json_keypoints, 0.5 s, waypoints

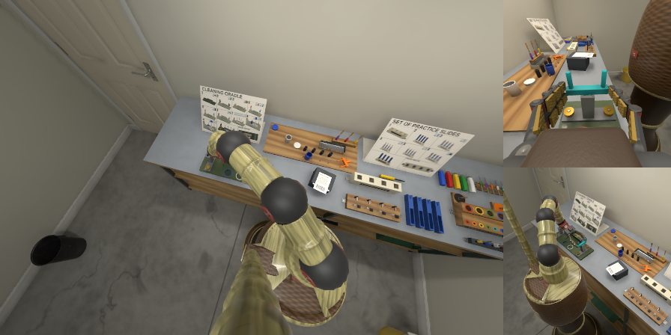R 409 282 119, 5 -95 -31, -100 -5 0, 89. Base. Camera 32 218 1015, 37 12 -92, 31 -95 0
{"arm": {"points": [403.7, 395.6, 156.7, 463.6, 284.4, 119.2, 354.8, 279.0, 119.5]}, "base": [0.0, 0.0, 0.000]}

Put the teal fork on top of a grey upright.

{"arm": {"points": [404.9, 395.4, 155.2, 470.8, 283.5, 117.9, 346.8, 278.9, 119.2]}, "base": [0.0, 0.2, 0.000]}
